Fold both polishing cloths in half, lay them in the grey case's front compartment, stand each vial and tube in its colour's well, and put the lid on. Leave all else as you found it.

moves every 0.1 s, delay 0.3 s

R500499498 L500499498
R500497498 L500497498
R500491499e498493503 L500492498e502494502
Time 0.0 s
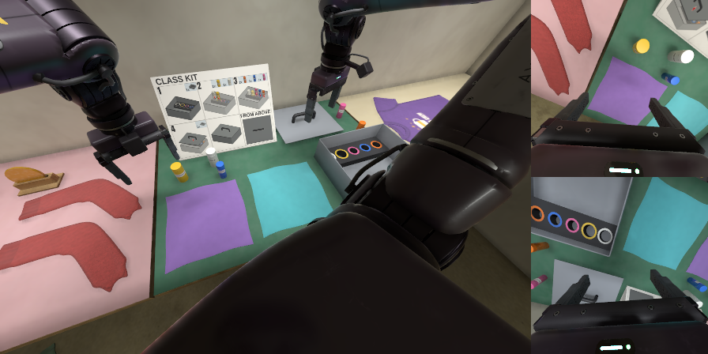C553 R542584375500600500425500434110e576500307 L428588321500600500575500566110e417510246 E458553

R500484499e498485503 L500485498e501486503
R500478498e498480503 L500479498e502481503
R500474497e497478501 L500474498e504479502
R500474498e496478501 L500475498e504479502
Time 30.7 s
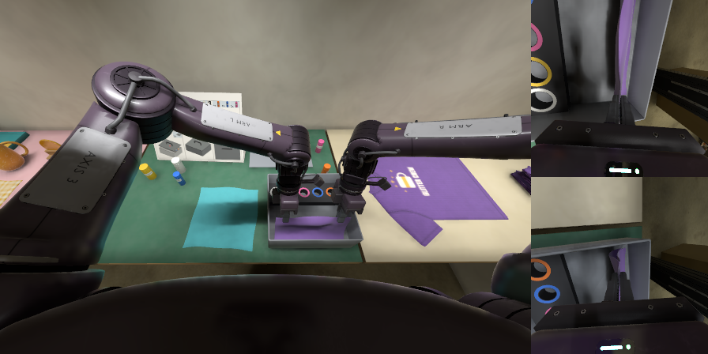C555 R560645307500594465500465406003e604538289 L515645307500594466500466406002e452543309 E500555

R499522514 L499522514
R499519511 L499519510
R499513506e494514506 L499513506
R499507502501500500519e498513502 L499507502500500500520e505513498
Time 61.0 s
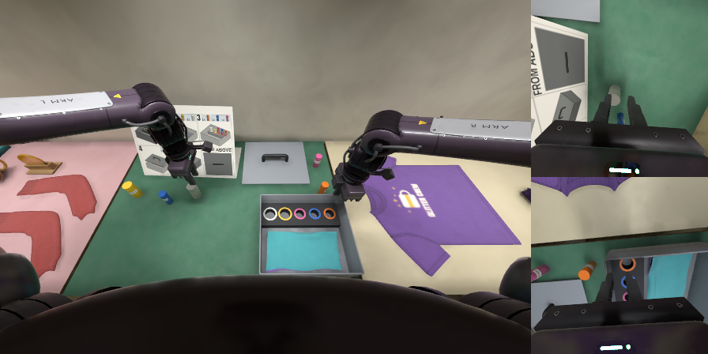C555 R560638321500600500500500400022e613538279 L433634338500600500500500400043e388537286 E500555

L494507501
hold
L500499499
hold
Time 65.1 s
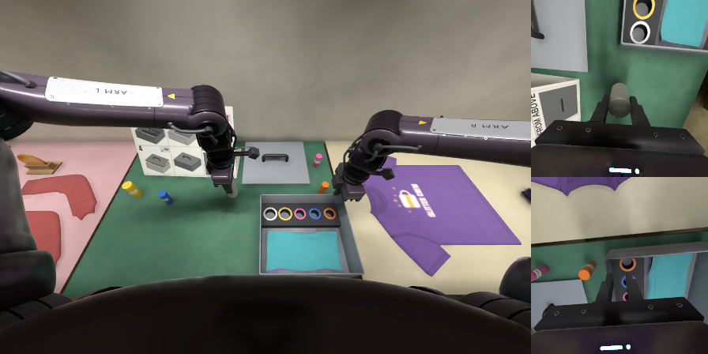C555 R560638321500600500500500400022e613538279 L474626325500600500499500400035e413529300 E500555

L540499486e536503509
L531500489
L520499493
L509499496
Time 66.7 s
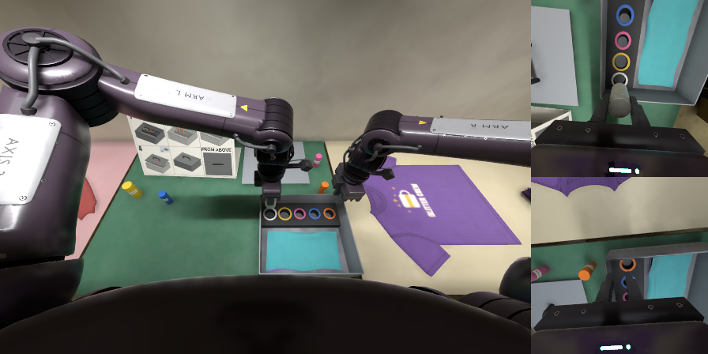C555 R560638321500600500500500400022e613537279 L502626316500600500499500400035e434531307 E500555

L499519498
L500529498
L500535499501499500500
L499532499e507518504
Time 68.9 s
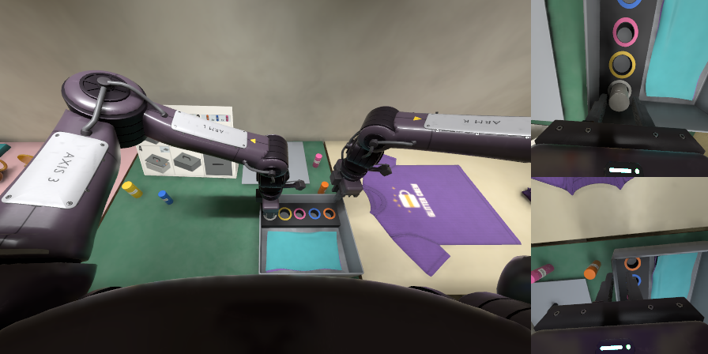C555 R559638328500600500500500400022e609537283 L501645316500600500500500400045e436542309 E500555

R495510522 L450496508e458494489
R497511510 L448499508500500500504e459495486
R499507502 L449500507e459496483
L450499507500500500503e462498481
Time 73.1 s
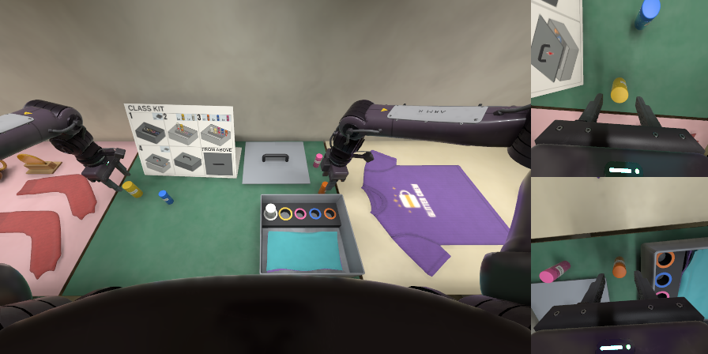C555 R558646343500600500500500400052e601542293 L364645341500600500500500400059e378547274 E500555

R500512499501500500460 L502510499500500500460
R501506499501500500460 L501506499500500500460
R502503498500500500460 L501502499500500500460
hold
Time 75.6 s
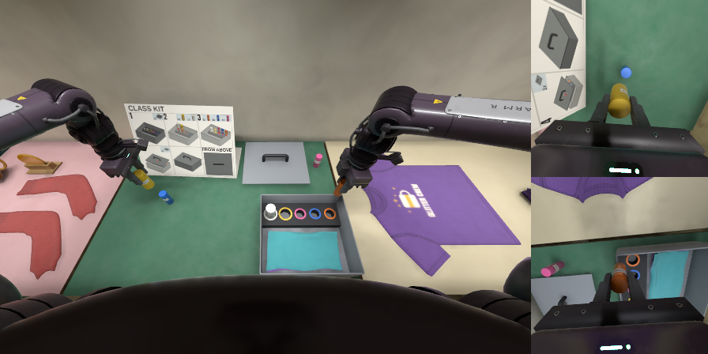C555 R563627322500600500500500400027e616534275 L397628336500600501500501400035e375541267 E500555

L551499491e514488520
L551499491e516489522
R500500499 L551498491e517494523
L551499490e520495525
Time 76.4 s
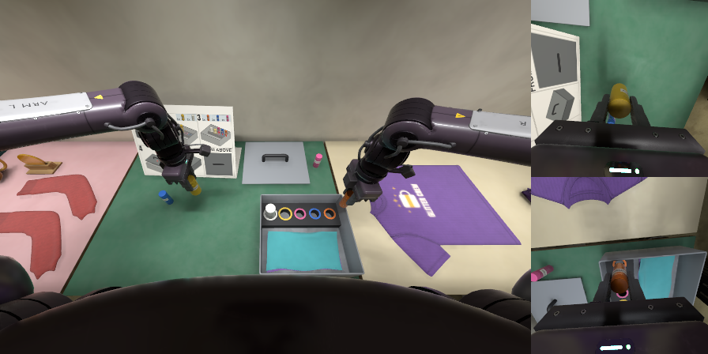C555 R564628316500600500500500400027e618535271 L443626328500600500500500400035e388534284 E500555

L550499490e535498525
L550500490e538500524
L550499491e540502522
L550499491e543500519
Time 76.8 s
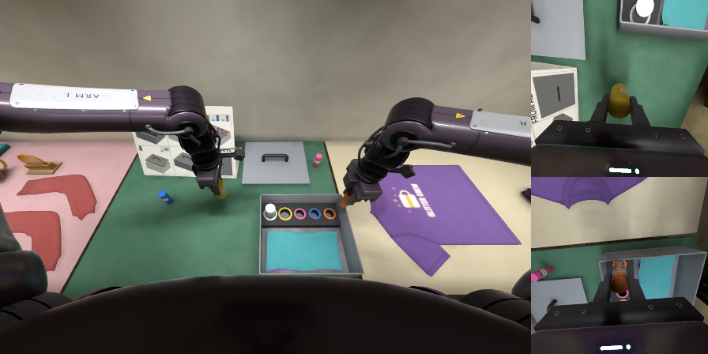C555 R564628316500600500500500400027e618535271 L466626324500600500500500400035e403531296 E500555

L550499491e547491514
L550499490e549492511
L550499490e547500509
L547500491e544504507
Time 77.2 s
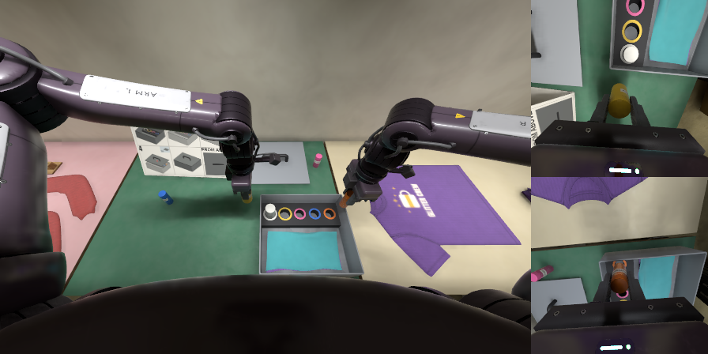C555 R564628316500600500500500400027e618535271 L489626320500600500500500400035e422529304 E500555

L543499492
L533499493
L522499495
L511499497
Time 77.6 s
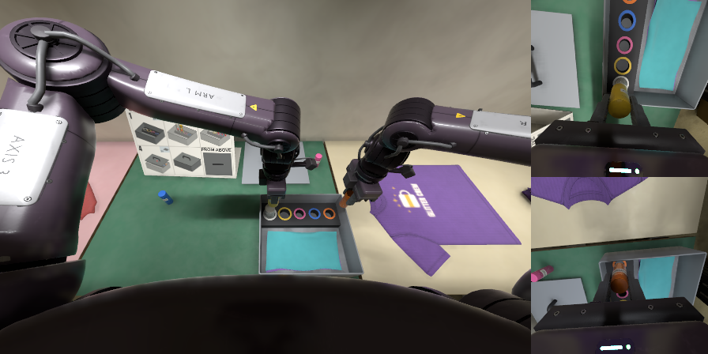C555 R564628316500600500500500400027e617535271 L510627317500600500500500400035e442530307 E500555

hold
hold
hold
L499499499
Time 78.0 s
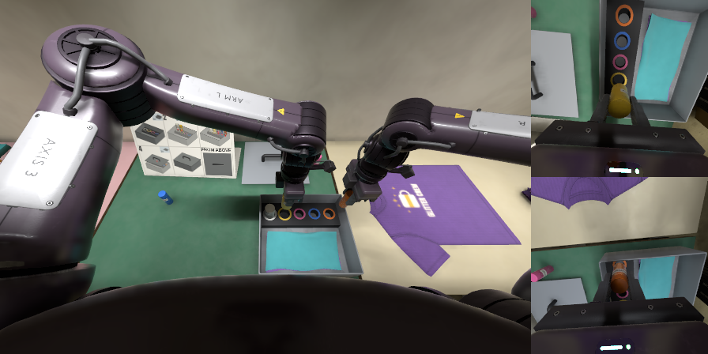C555 R564628316500600500500500400027e617535271 L516627315500600500500500400035e447531307 E500555

hold
L498499499
hold
hold
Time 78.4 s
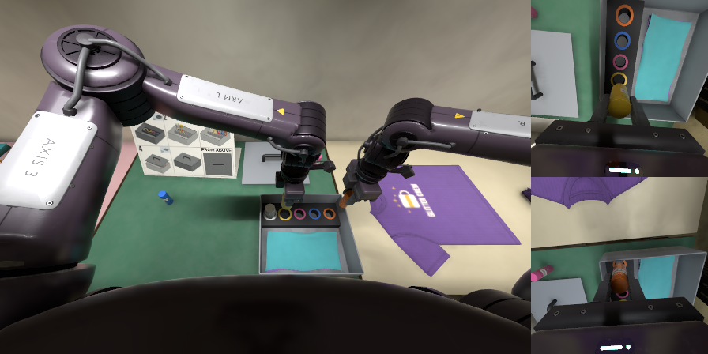C555 R564628316500600500500500400027e617535271 L516627315500600500500500400035e447531307 E500555

L498499499
hold
hold
L499508499
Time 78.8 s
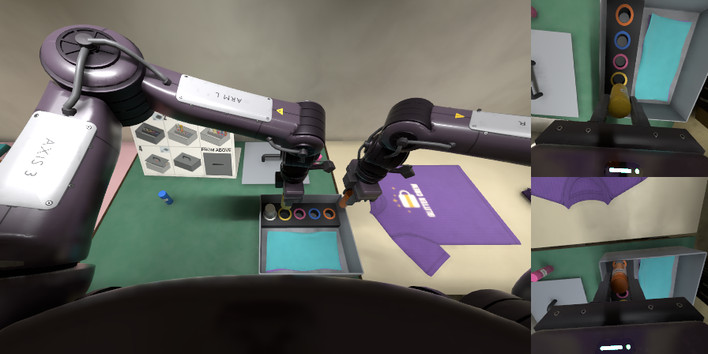C555 R564628316500600500500500400027e617535271 L516627315500600500500500400035e447531307 E500555

L500519500
L500529500
L500535500
L500532500e510517502
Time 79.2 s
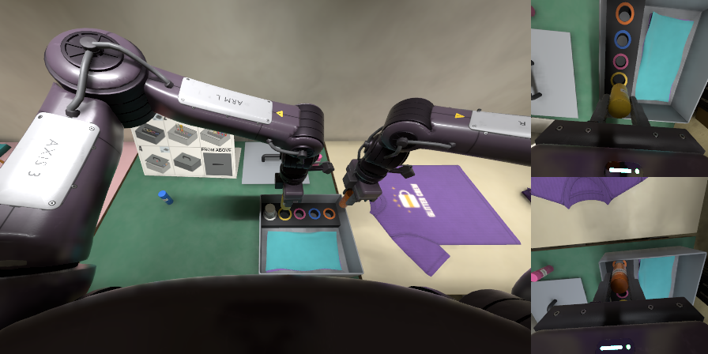C555 R564628316500600500500500400027e617535271 L516631316500600500500500400035e448533308 E500555

L499525499
L499520499
L499517499
L499515499
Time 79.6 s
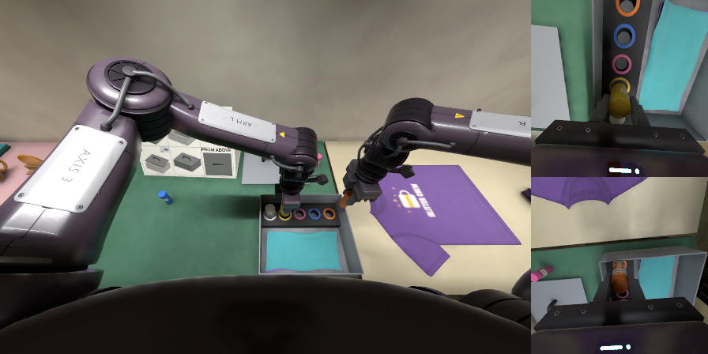C555 R564628316500600500500500400027e617535271 L516645316500600500500500400035e451541308 E500555

L499514499500500500510
L499509499
L499503499
hold
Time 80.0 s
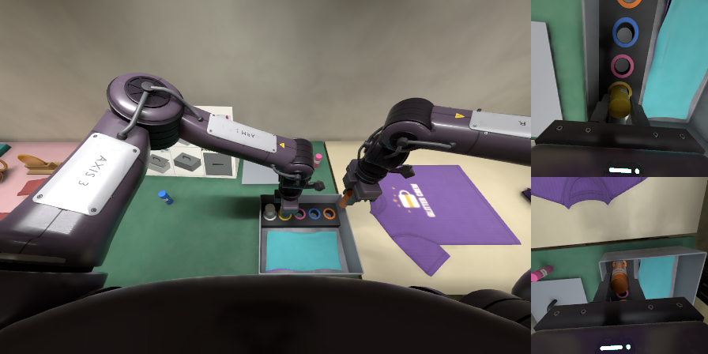C555 R564628316500600500500500400027e617535271 L516653316500600500500500400035e453546309 E500555

hold
hold
hold
hold
R494499499 L499491499
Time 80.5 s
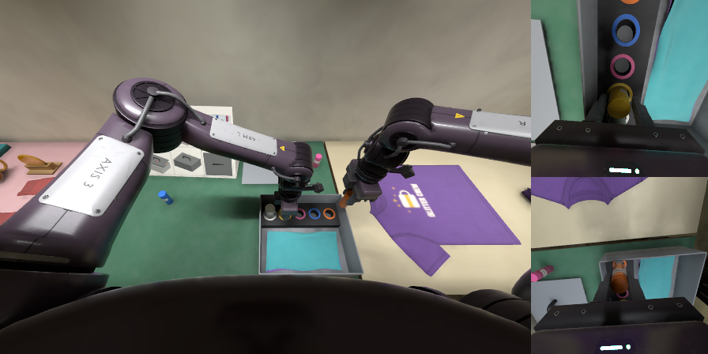C555 R564628316500600500500500400027e617535271 L516654316500600500500500400045e453546309 E500555

R488500498 L498481499
R486500498500499500500 L495471499
R487500499 L492465499e489477498
R492499499 L487473499
R497499499 L486485498
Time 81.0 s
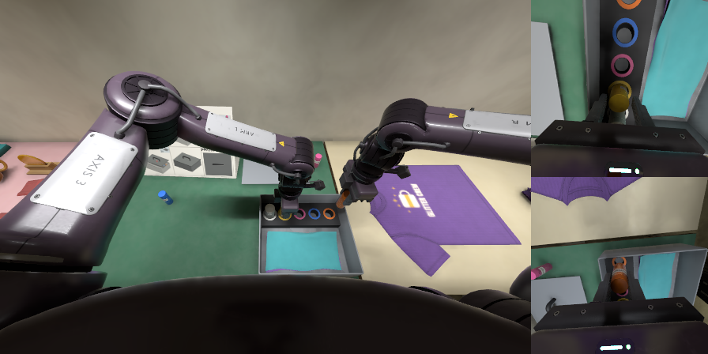C555 R560628315500600500500500400027e615535274 L516646316500600500500500400045e450542309 E500555

L491494499
L496498499
hold
hold
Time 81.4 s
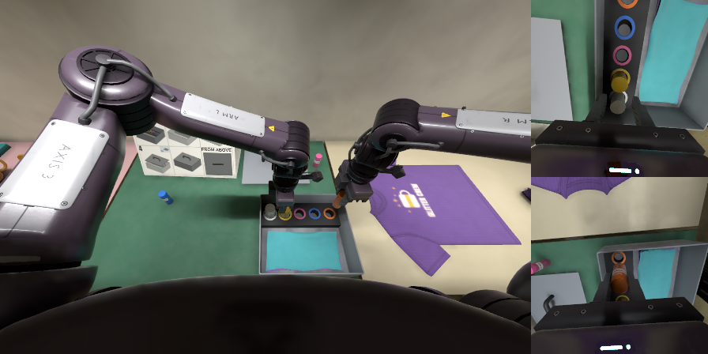C555 R559628316500600500501500400027e615534275 L511638316500600500500500400045e445536308 E500555

hold
hold
R498498499
L498500499
hold
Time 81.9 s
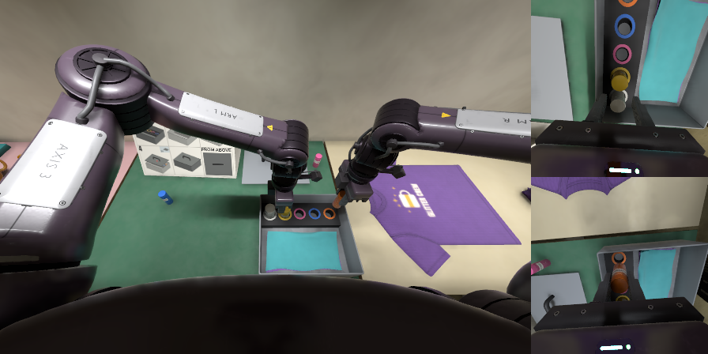C555 R558628316500600500500500400027e615534275 L511638316500600500500500400045e445536308 E500555

hold
hold
R499508499501500500500
R499519500
R500529500
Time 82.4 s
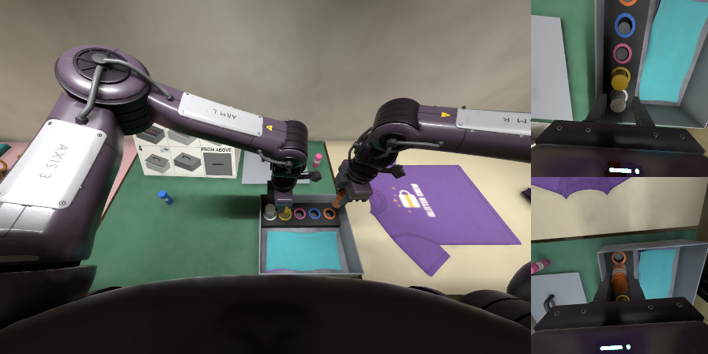C555 R558628316500600500500500400027e615534275 L511638316500600500500500400045e445536308 E500555

R500535500500499500500
R499532500
R499525499e496516508
R499519499
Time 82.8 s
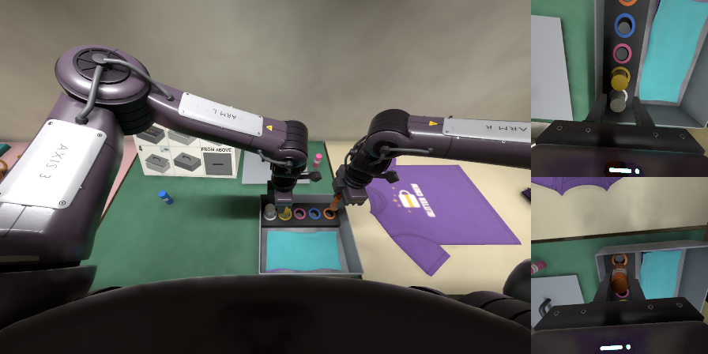C555 R558638316500600500501500400027e614539279 L511638316500600500500500400045e445536308 E500555

R499517499
R499516498e499513503
R499513499500500500510e501514501
R499508499e499510502
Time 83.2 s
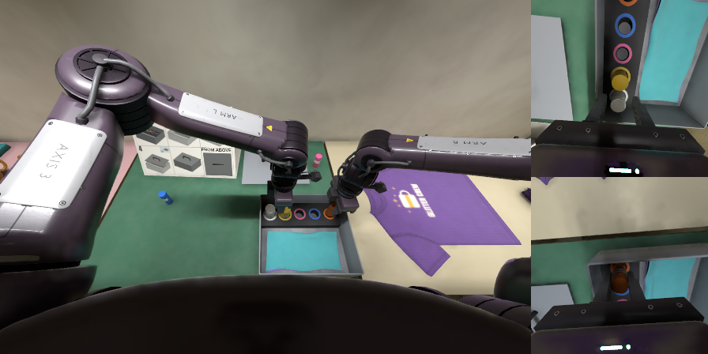C555 R558650316500600500501500400027e612545281 L511638316500600500500500400045e445536308 E500555

R500504499
R499501499
hold
hold
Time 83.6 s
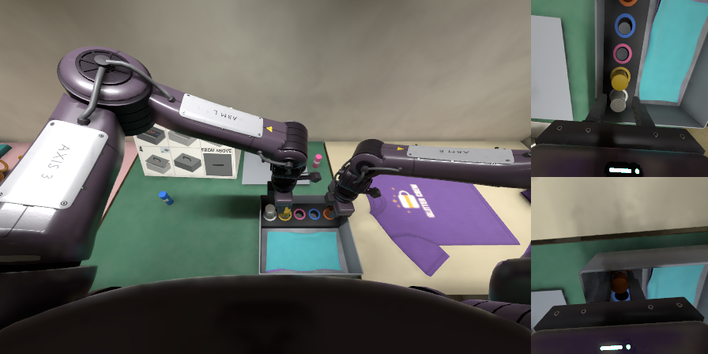C555 R558656316500600500501500400027e613550281 L511639316500600500500500400045e445536308 E500555

hold
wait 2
R499491499 L497499499
R499481499 L496499499
R499470500 L496499499
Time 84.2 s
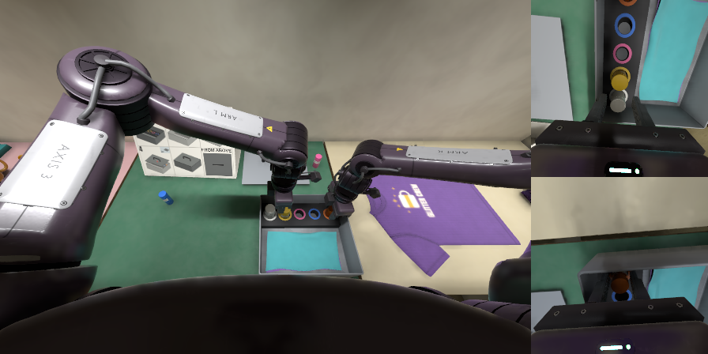C555 R558656316500600500501500400037e613550281 L511639316500600500500500400045e445536308 E500555

R499463504500500500503
R499469519
R499480535500500500505e485488516
R498490544
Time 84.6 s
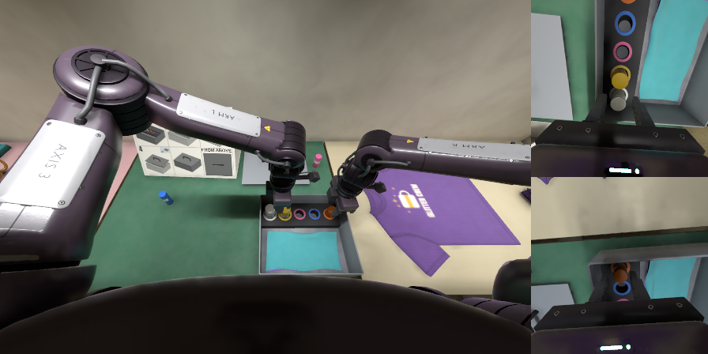C555 R558644317500600500501500400037e614545279 L510639316500600500500500400045e444536308 E500555

R498496548500500499508 L499500500
R498499547
R498499546
R498499546
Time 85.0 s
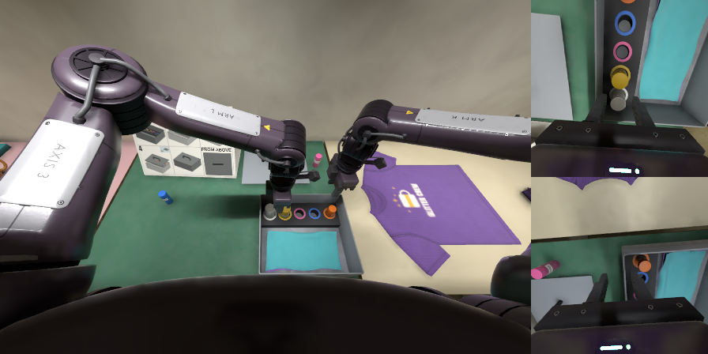C555 R558638336500600500501500400045e607541287 L510638316500600500500500400045e444536308 E500555

R498498547501500500505e464501525
R498499547
R498499547
R499503543
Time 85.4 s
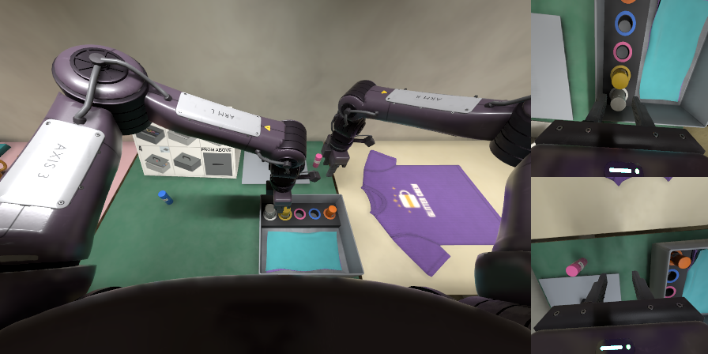C555 R558638357500600499501499400050e593542298 L510638316500600500500500400045e444536308 E500555

R499507538
R499511524e456517513
R499512509501500500503
R500507501
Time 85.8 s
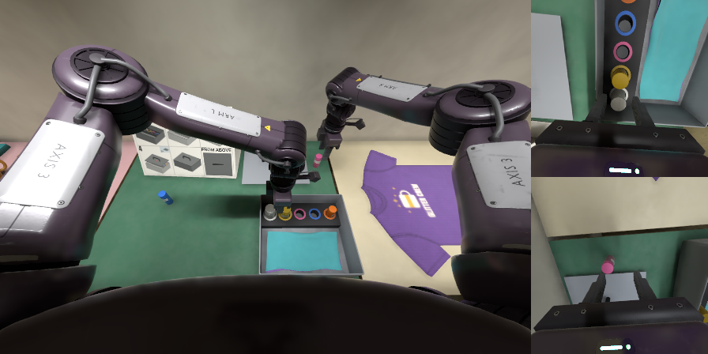C555 R558640377500600499501499400050e573547307 L510638316500600500500500400045e444536308 E500555

hold
hold
hold
hold
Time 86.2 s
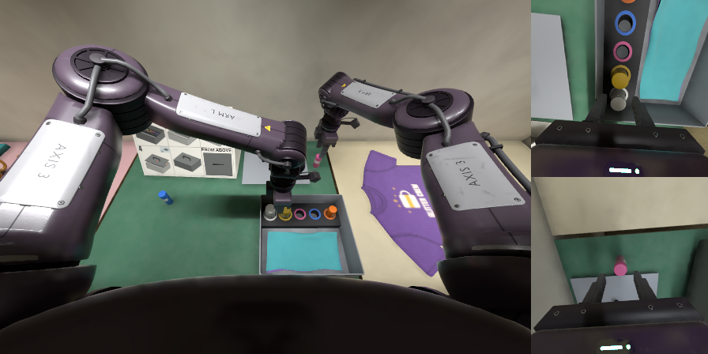C555 R557643380499600500502500400053e568550308 L510638316500600500500500400045e444536308 E500555

hold
R500500497
hold
hold
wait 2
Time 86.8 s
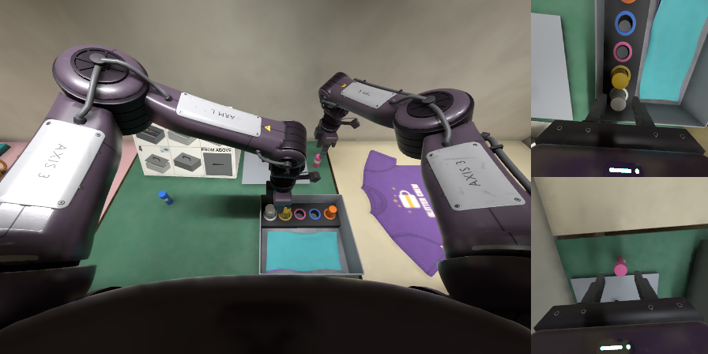C555 R558644380499600500501500400053e568550308 L510638316500600500500500400045e444536308 E500555

hold
R500499496
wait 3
R499505496
R499512496
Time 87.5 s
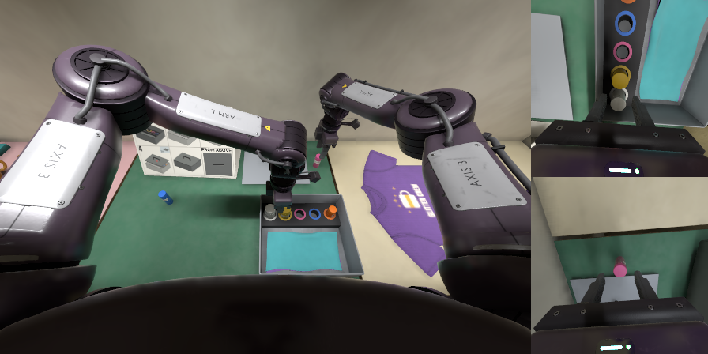C555 R558644380499600500501500400053e568550308 L510638316500600500500500400045e444536308 E500555

R499518497
R499520497
R499518497
R499514497500500499460
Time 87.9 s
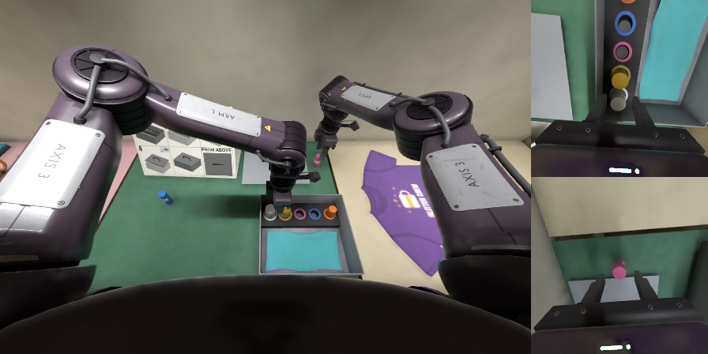C555 R558647380499600500501500400053e567554308 L510638316500600500500500400045e444536308 E500555

R500509497500500499460
R499504497501500500460
hold
R500499497500500500460
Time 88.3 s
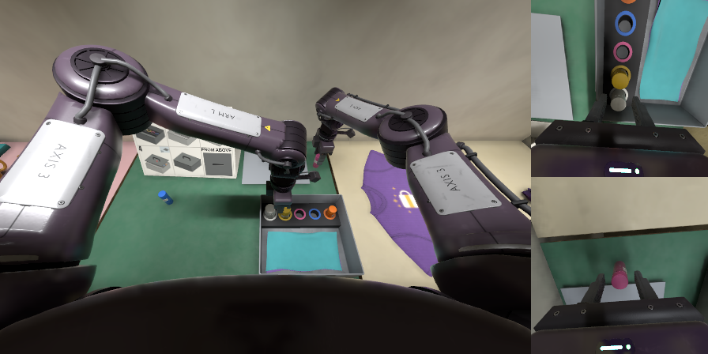C555 R558655380500600500501500400053e564559308 L510638316500600500500500400045e444536308 E500555

hold
hold
hold
hold
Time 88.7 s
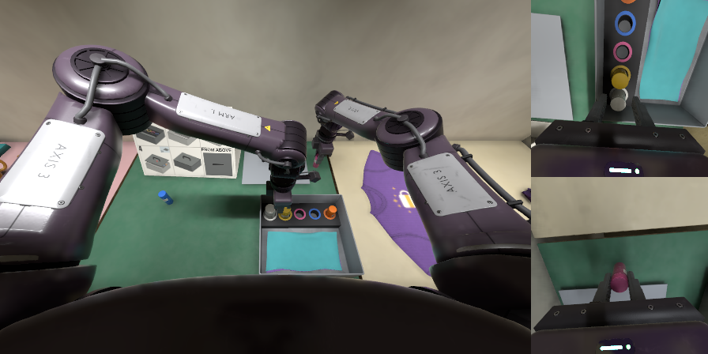C555 R558656380500600500501500400027e563559308 L510638316500600500500500400045e444536308 E500555

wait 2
R499490496 L490500500
R499480495 L479500502
R497469491 L466500503
R494461484 L456501504
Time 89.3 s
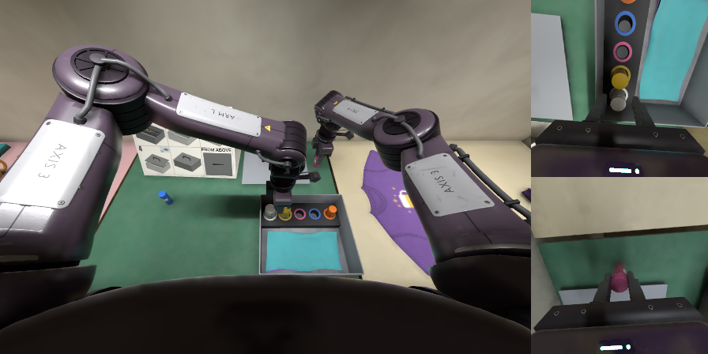C555 R558656380500600500502500400027e565558308 L510638316500600500500500400045e443536308 E500555

R490461474 L451502506e460495493
R486466465 L449502506500499500503e461495490
R484474459 L449502506e458496487
R482480456e524485487 L448502507
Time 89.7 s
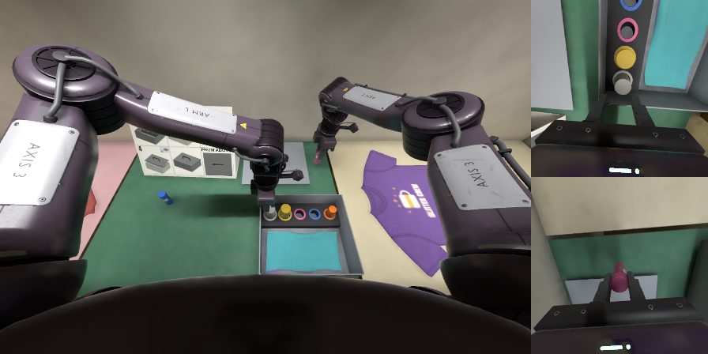C555 R556642375500600501501501400027e578546305 L494639318500600500500500400045e427534306 E500555

R481485455e520489488 L448502507
R480489454e515491490 L449502507
R480493453e512492491 L449502506
R480495453e507487492 L449502506e463511477
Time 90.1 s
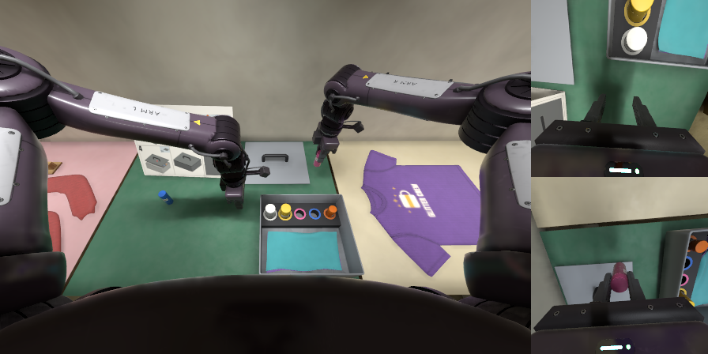C555 R549631358500600501501501400027e591538299 L471640322500600500501500400048e408533299 E500555

R481497452e504489494 L449502506e463519475
R480499453e503496496 L448502507501500501503e468517476
R481500455e502500499 L448502507e475510476
R484500459e500501500 L449502506500499500500e479508477
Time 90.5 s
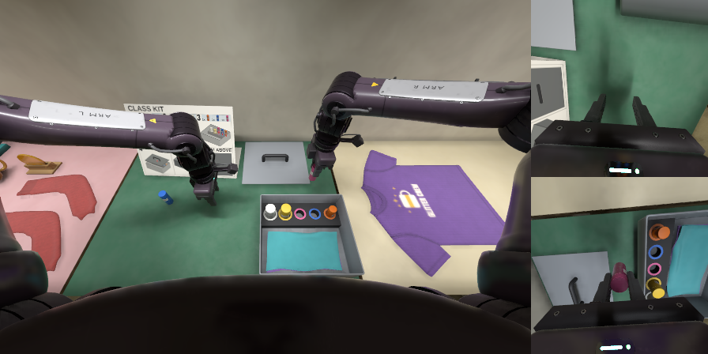C555 R540628338500600501501501400027e596533294 L448641325500600500501500400048e391536288 E500555

R487500467e498501502 L450502507
R491499478e498500502 L451502507e486509481
R496500489 L452501507
R500500496 L455502505
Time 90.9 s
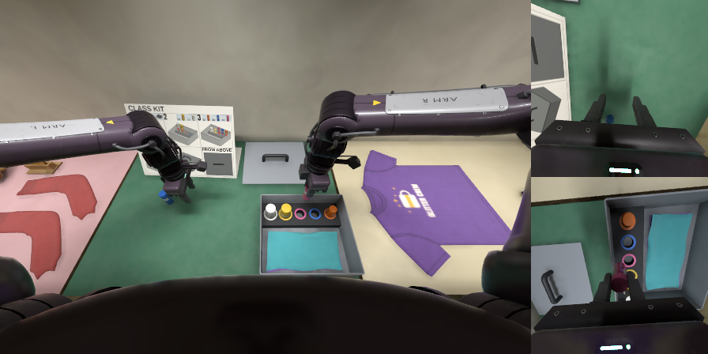C555 R532628319500600501501501400027e597533294 L425642329500600500501500400048e381540277 E500555

L466500504
L477500502
L489499501
hold
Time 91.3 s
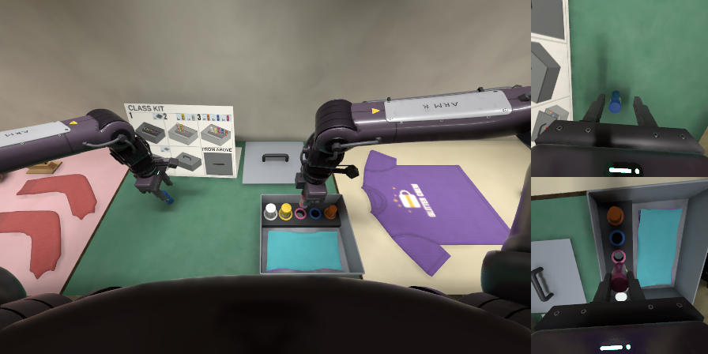C555 R531628315500600500501500400027e597533294 L405643332501600500501500400051e376543270 E500555

hold
hold
hold
R501500500 L502499499
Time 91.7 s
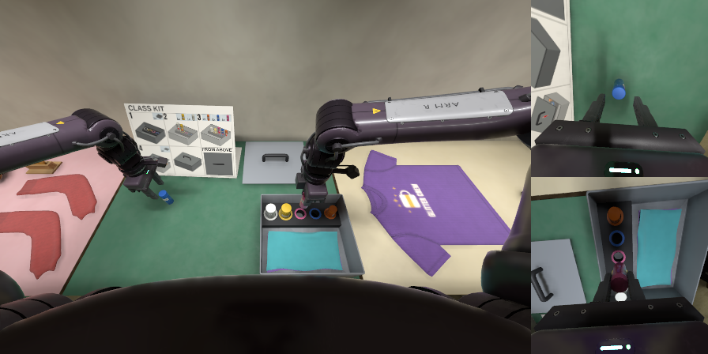C555 R531628315500600500501500400027e597533294 L400644333500600500501500400051e376543269 E500555

R502500501 L503499499
L503499499
hold
hold
R501501499 L501500499
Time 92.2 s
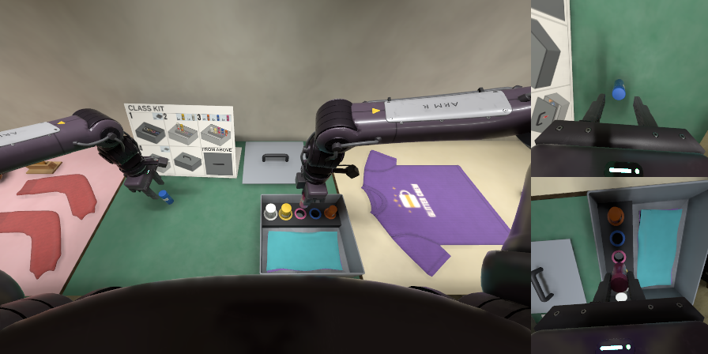C555 R531628316500600500501500400027e597533294 L400644333500600500501500400051e376543269 E500555

R501508499 L501505499
R501518499500501501500 L501511499
R502529500500502501500 L501517499e502510506
R503535501 L501520499e502514506
